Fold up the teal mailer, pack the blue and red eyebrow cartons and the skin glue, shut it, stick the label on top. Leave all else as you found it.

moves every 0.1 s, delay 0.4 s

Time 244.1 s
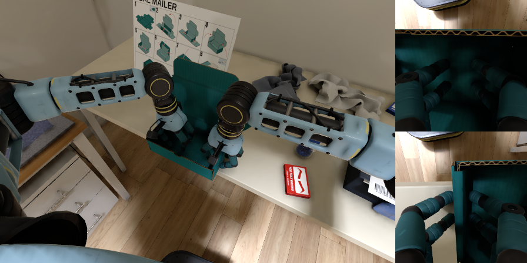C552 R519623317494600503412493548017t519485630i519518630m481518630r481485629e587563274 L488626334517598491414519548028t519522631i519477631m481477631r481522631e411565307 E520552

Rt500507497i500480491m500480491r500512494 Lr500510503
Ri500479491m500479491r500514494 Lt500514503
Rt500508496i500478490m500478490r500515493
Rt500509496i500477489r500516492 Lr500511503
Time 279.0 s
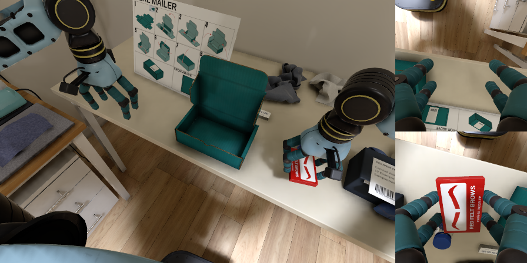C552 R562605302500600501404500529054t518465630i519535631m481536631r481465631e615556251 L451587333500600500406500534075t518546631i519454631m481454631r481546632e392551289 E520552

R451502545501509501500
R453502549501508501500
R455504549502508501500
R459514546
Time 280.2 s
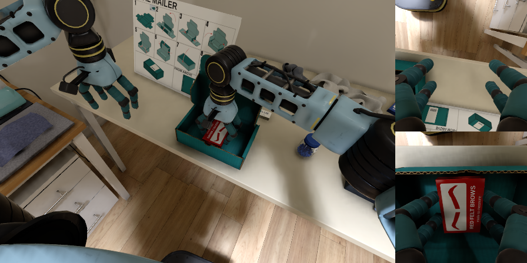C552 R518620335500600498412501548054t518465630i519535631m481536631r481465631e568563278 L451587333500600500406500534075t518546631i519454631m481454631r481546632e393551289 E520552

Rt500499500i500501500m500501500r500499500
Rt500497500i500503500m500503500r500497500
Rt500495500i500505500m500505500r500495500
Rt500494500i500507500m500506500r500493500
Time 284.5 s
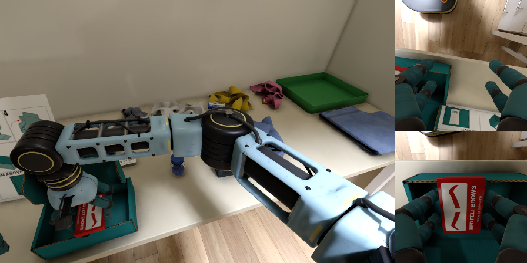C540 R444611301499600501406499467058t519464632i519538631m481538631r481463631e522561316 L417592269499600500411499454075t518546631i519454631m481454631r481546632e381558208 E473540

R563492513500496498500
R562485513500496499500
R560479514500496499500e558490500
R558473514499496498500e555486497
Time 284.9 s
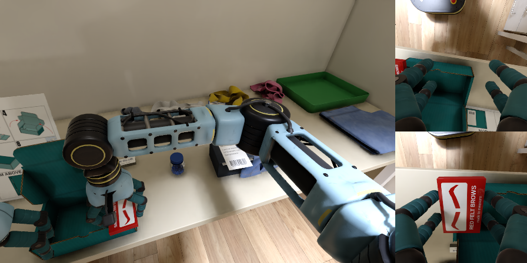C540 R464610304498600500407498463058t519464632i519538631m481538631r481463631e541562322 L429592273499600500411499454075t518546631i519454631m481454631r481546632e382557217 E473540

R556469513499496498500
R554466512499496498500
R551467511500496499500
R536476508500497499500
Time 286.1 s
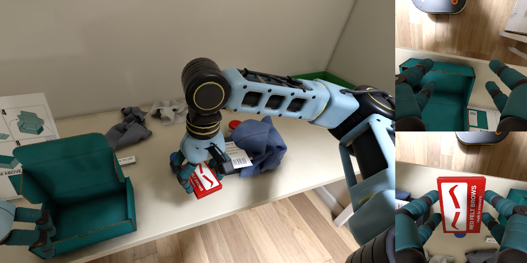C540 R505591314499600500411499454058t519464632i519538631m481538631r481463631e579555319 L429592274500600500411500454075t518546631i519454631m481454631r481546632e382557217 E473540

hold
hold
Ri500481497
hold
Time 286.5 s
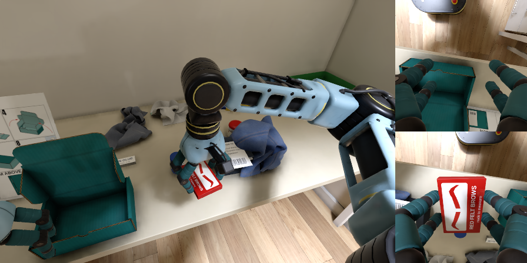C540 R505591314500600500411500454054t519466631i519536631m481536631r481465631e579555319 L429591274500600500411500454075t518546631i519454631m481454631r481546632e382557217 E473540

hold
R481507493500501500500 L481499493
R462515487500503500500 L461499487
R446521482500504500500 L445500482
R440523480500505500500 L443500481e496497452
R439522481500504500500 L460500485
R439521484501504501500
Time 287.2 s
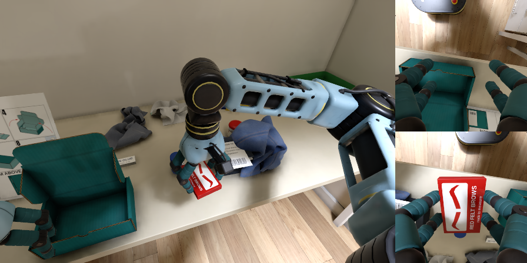C540 R502593313500600500411499454054t519466630i519536631m481536631r481466631e573555321 L426591273500600500411500454075t518546631i519454631m481454631r481546632e380557212 E473540

R439519489501504501500
R437516494501505502500
R436513498500505502500e440502488 L501499500
R435512499500505502500e443500484
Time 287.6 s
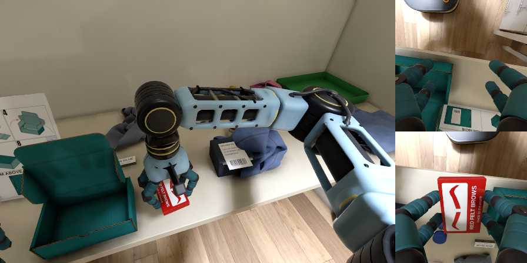C540 R483601307501600499409501459054t519466630i519536631m481536631r481466631e553558324 L410592268501600500411501454075t518546631i519454631m481454631r481546632e381557200 E473540

R435511501501505502500
R437514501501504502500
R443522503501503502500
R452534504501502502500
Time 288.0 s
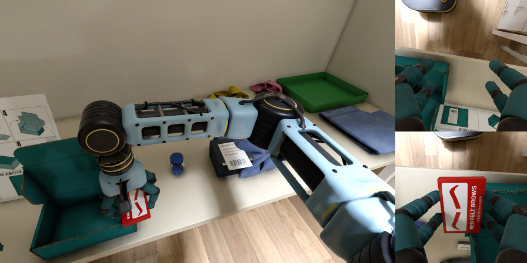C540 R461607305501600499407501464054t519466630i519536631m481536631r481466631e532560320 L409592267500600500411500454075t518546631i519454631m481454631r481546632e380557199 E473540

R468548505
R483555505
R495547504
R500532503
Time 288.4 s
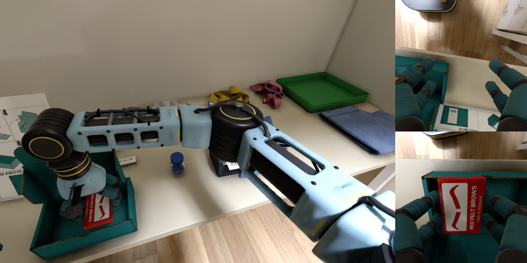C540 R440612306501600499405501468054t519466630i519536631m481536631r481466631e514561311 L409592267500600500411500454075t518546631i519454631m481454631r481546632e381557200 E473540

R501518501
R501509500t500508499i500486498m500487498r500511498
Rt500503500i500495500m500496500r500504500
Rt500499500i500501500m500501500r500499500
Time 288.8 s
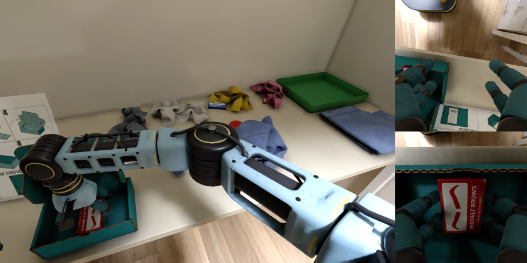C540 R434629307500600499405500469054t519466630i519536631m481536631r481466631e510569307 L409592267500600500411500454075t518546631i519454631m481454631r481546632e381557200 E473540

Rt500497500i500503500m500503500r500497500
Rt500495500i500505500m500505500r500495500
Rt500488500i500511500m500511500r500488500
Rt500491500i500508500m500508500r500491500
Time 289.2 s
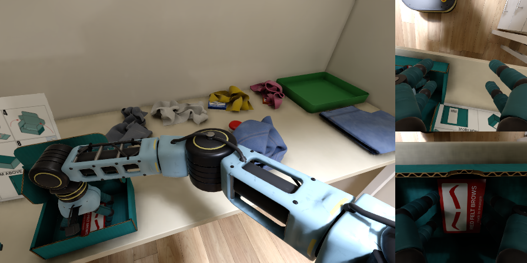C540 R434632308500600500405500469055t519465631i519537631m481537631r481465631e510570307 L409592267500600500411500454075t518546631i519454631m481454631r481546632e381557200 E473540

Ri500504500m500504500
hold
hold
hold
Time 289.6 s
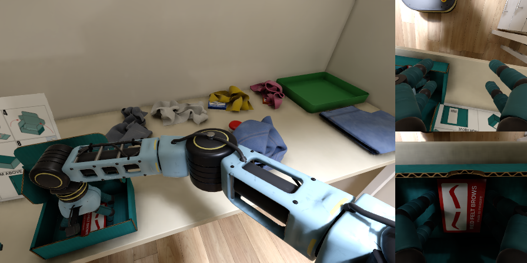C540 R434632308500600500405499469072t519456631i519544631m481544631r481457631e510570307 L409592267500600500411500454075t518546631i519454631m481454631r481546632e381557200 E473540

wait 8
R502499499
hold
hold
hold
R502479496e501486503
R504459492
R511445485
R519446480
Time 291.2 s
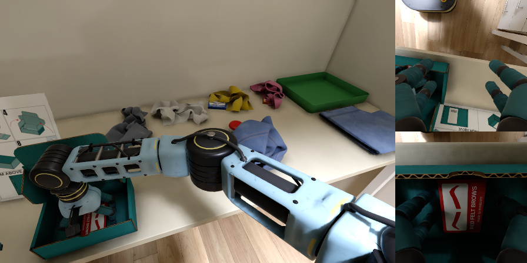C540 R434632308500600500405499469077t519454631i519546631m481546631r481454631e511570307 L409592267500600500411500454075t518546631i519454631m481454631r481546632e381557200 E473540

R532457478500499499500
R545471481500498499500
R556484490499497499500
R562492500499496499500
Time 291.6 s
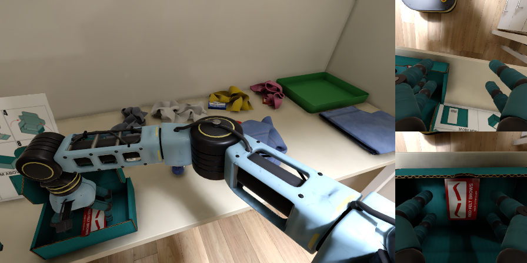C540 R436618304499600500405499469077t519454631i519546631m481546631r481454631e514563310 L409592267500600500411500454075t518546631i519454631m481454631r481546632e381557200 E473540

R564497507499496499500e555501521
R564498511499496499500e557498517 L503499500
R564496513499496499500e560497513 L511499502
R563492514499496498500 L520499505
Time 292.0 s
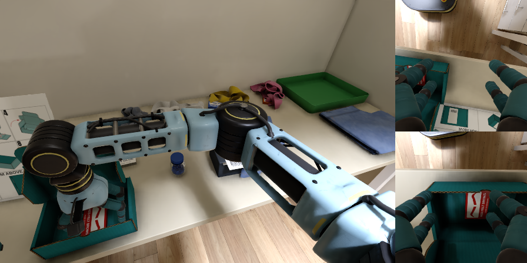C540 R452610300499600501406499466077t519454631i519546631m481546631r481454631e527561319 L409592267500600500411500454075t518546631i519454631m481454631r481546632e381557200 E473540

R561485515499496498500 L527499508
R559479516500496498500 L530499509e501498525
R557473516500496499500 L531500509
R554469516500496499500 L531500509
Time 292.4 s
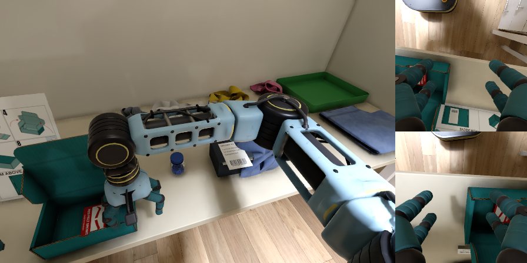C540 R473608304498600500408499461077t519454631i519546631m481546631r481454631e548560324 L412591268500600500411500454075t518546631i519454631m481454631r481546632e380557202 E473540

R553467516499495499500 L531500508
R550467515 L529499508
R536476511500497499500 L521499506
hold
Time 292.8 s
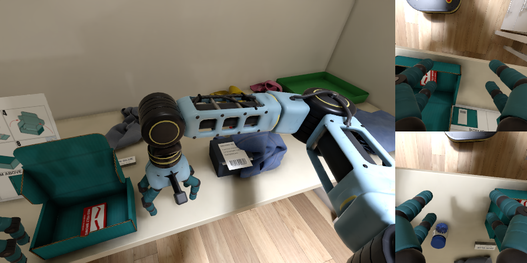C540 R492601309498600501410499457077t519454631i519546631m481546631r481454631e567557323 L422592271500600500411499454075t518546631i519454631m481454631r481546632e381557210 E473540

hold
hold
hold
hold
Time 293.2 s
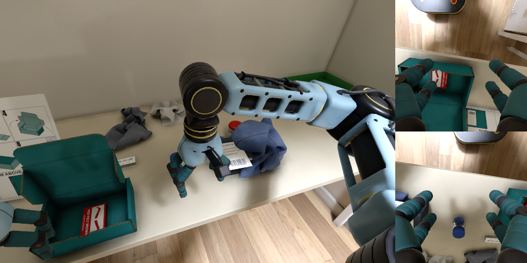C540 R505592314498600500411499454077t519454631i519546631m481546631r481454631e579555319 L429592274499600500411499454075t518546631i519454631m481454631r481546632e382557218 E473540

B500497497
B501488487
B501476473
B501464459
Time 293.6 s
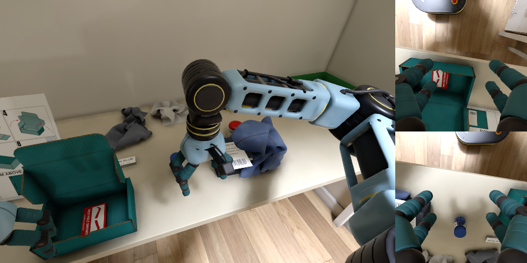C540 R505592314499600500411499454077t519454631i519546631m481546631r481454631e580555319 L429592274500600500411500454075t518546631i519454631m481454631r481546632e382557218 E473540

L506499502 B500453447
B500444437
B500439431
B499437428
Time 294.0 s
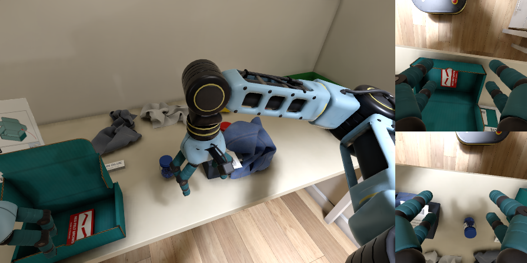C540 R506592314500600500411500454077t519454631i519546631m481546631r481454631e582555319 L430592274500600500411500454075t518546631i519454631m481454631r481546632e384558219 E473540

B499436428
B500439430
B500445437
B500453446
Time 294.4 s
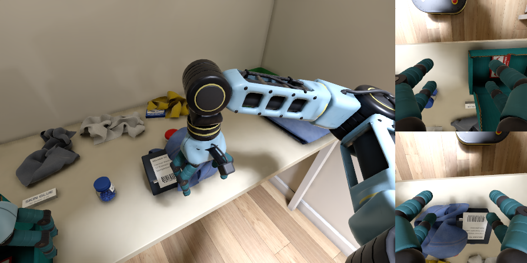C540 R505592314499600500411500454077t519454631i519546631m481546631r481454631e580555318 L429592274500600500411500454075t518546631i519454631m481454631r481546632e382557217 E473540

R498499497500500499500 B500462457
B501474471
B501487486
B504497491
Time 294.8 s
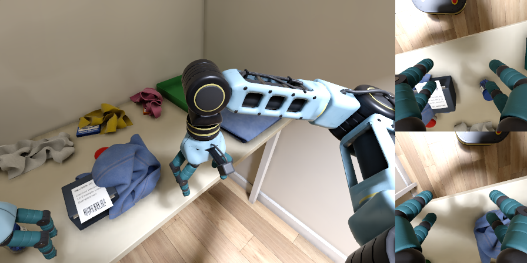C540 R505592313499600500411499454077t519454631i519546631m481546631r481454631e579555318 L429592273499600499411499454075t518546631i519454631m481454631r481546632e381557216 E473540

B512500484
B523499470
B534497456
B542496444
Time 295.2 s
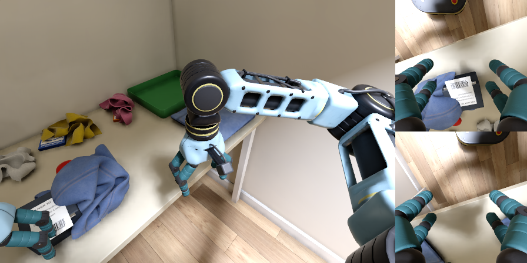C540 R504592314500600500411500454077t519454631i519546631m481546631r481454631e578555319 L428592274500600500411499454075t518546631i519454631m481454631r481546632e381558217 E473540

B549495435
B553494430
B555494428
B554494428
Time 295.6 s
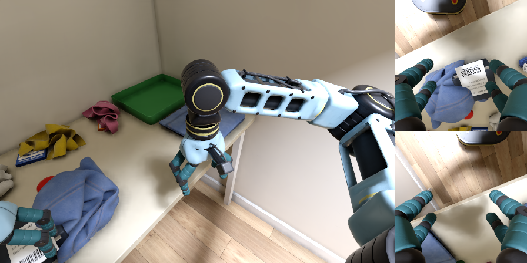C540 R505592314500600500411500454077t519454631i519546631m481546631r481454631e579555320 L429592274500600500411500454075t518546631i519454631m481454631r481546632e382558218 E473540

R502499499 B550494432
B545495439
B538497449
B529498462
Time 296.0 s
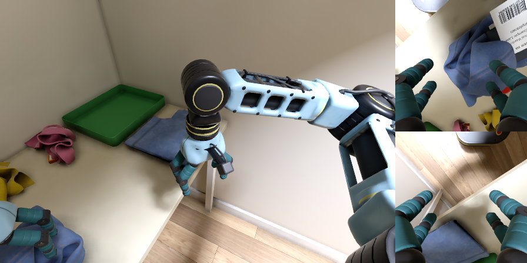C540 R505592314500600500411500454077t519454631i519546631m481546631r481454631e580555319 L429592274500600500411500454075t518546631i519454631m481454631r481546632e383558218 E473540

B518498477
B507499490
hold
hold
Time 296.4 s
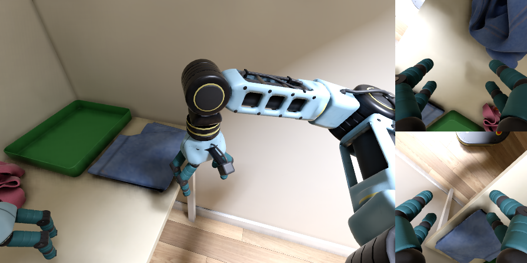C540 R505592313500600500411500454077t519454631i519546631m481546631r481454631e580554318 L429592273500600499411500454075t518546631i519454631m481454631r481546632e382557216 E473540

hold
hold
hold
hold
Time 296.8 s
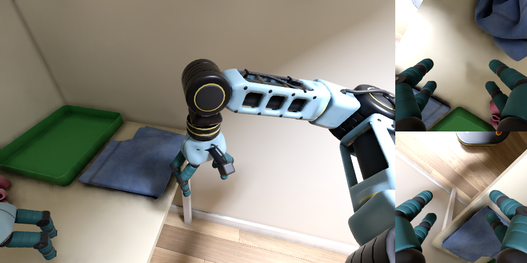C540 R505592314500600500411500454077t519454631i519546631m481546631r481454631e579555319 L429592274500600500411500454075t518546631i519454631m481454631r481546632e382558218 E473540

hold
hold
hold
hold
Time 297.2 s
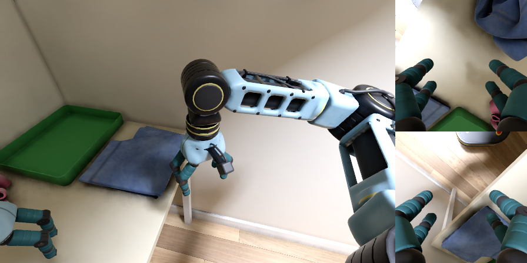C540 R505592314500600500411500454077t519454631i519546631m481546631r481454631e579555319 L429592274500600500411500454075t518546631i519454631m481454631r481546632e382558217 E473540

E508500
E528501
E558502
E591503
E620503
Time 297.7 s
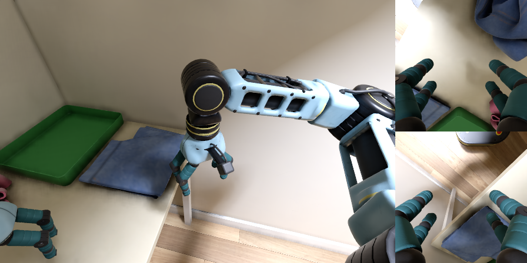C540 R506592314500600500411500454077t519454631i519546631m481546631r481454631e580555319 L429592274500600500411500454075t518546631i519454631m481454631r481546632e382558218 E473540

E641504
E653504
E655504
E646504
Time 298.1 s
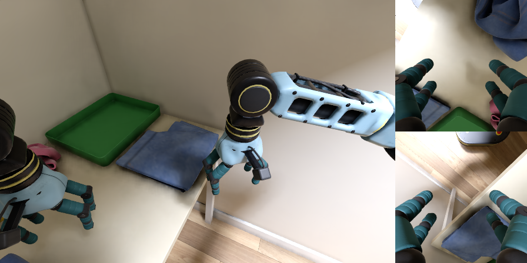C540 R534592309500600500401500484077t519454631i519546631m481546631r481454631e606554290 L449592295500600500401500485075t518546631i519454631m481454631r481546632e386557257 E492541

E627503
E600502
E565501
hold
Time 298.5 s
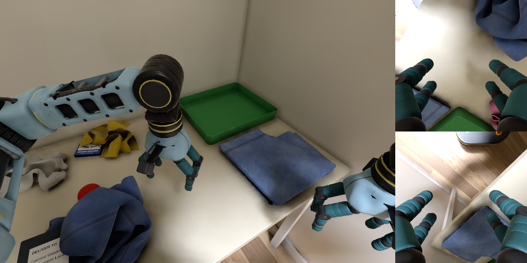C541 R578591273500600500412500547077t519454631i519546631m481546631r481454631e624554215 L503591314500600500412500548075t518546631i519454631m481454631r481546632e430557321 E529541

hold
hold
hold
hold
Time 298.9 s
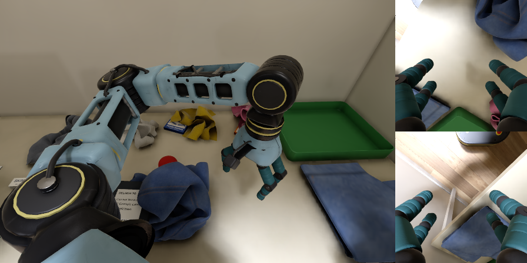C542 R590591245500600500434500575077t519454631i519546631m481546631r481454631e613554174 L533591309500600500434500575075t518546631i519454631m481454631r481546632e467557341 E549542

hold
L496499502500501500500
L483498514500506499500
L467497528500511499500
L455497539500515498500
L449497543501517499500
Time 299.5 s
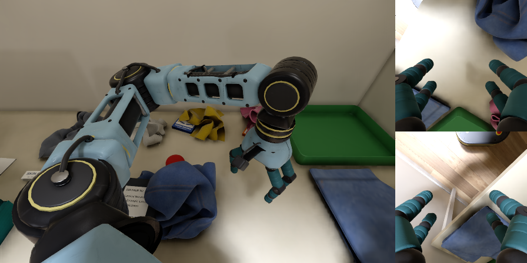C542 R591591243500600500435500576077t519454631i519546631m481546631r481454631e613554172 L534591308500600500435500576075t518546631i519454631m481454631r481546632e469557341 E550542

L448497544501518499500
L449496544501518499500
L449496544501518499500
L449496544501518499500
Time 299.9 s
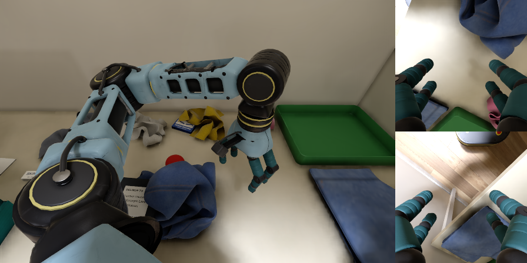C542 R591591243500600500435500576077t519454631i519546631m481546631r481454631e613554172 L524591317502600500445501583075t518546631i519454631m481454631r481546632e450557339 E550542

L449497545501518499500
L451498547501518499500
L454500549502518499500e475496477
L458503552502518499500e483501484
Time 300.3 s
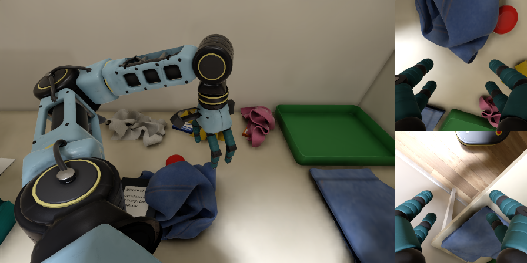C542 R591591243500600500435500576077t519454631i519546631m481546631r481454631e613554172 L507590332504600500464502593075t518546631i519454631m481454631r481546632e429554329 E550542

L463507555502518499500e492502492
L468511558501517499500
L475516560501517499500
L480520560502518499500
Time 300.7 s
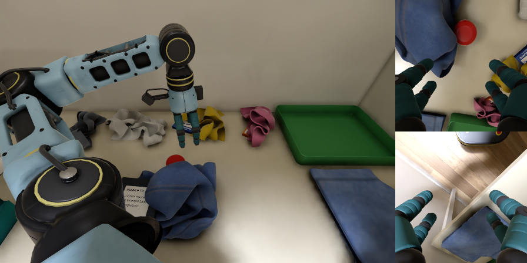C542 R591591243500600500435500576077t519454631i519546631m481546631r481454631e613554172 L491589349506600499484502599075t518546631i519454631m481454631r481546632e419552320 E550542

L487525559502518499500
L493530558502517499500
L500535555502514499500
L505539553503510500500
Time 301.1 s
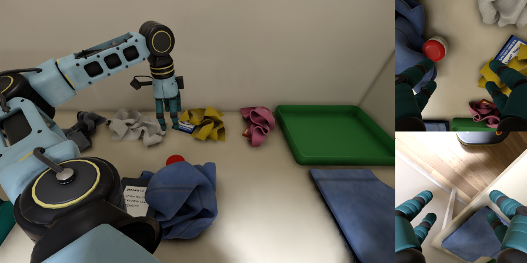C542 R591591243500600500435500576077t519454631i519546631m481546631r481454631e613554172 L481593368508600497505502600075t518546631i519454631m481454631r481546632e421553321 E550542

L509542551
L510540547
L508529533
L505515517502500500500
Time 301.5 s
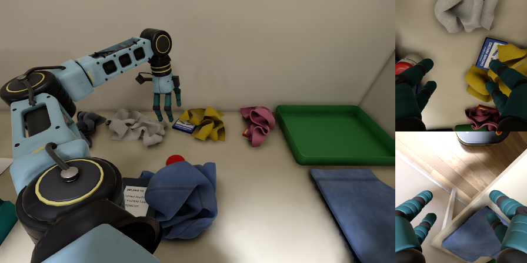C542 R591591243500600500435500576077t519454631i519546631m481546631r481454631e613554172 L479604388509600496524502597075t518546631i519454631m481454631r481546632e430556329 E550542

hold
hold
hold
L500500499
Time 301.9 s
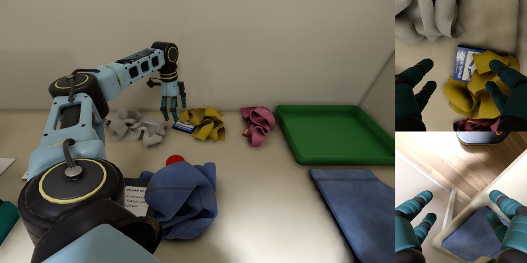C542 R591591243500600500435500576077t519454631i519546631m481546631r481454631e613554171 L481616402508600496527501596075t518546631i519454631m481454631r481546632e442560335 E550542

hold
L500501499
L503511501500502500500
L505522504500503500500
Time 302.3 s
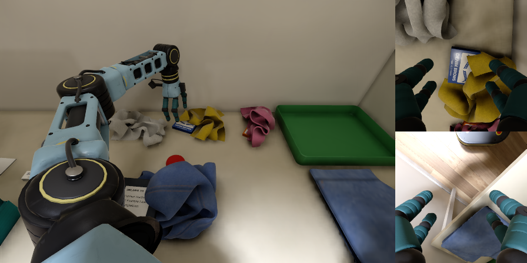C542 R591591243500600500435500576077t519454631i519546631m481546631r481454631e613554172 L482617403509600497527500596075t518546631i519454631m481454631r481546632e442560336 E550542

L507530503500503500500
L506530500
L504526498501501500500
L503520497
